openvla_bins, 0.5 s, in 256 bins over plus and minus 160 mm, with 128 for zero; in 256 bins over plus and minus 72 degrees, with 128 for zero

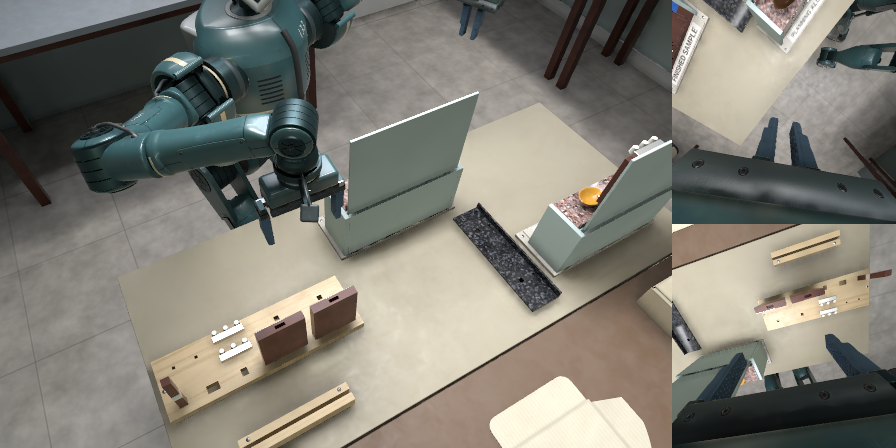R -54 -2 808, 0 59 81, -90 36 -26, 110. L 313 -453 1150, -1 59 81, -81 -48 35, 18. Base. Camera 1039, 0 -59 -81

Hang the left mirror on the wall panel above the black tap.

99 212 183 128 126 126 255 128 128 128 128 128 128 42 128 128 128
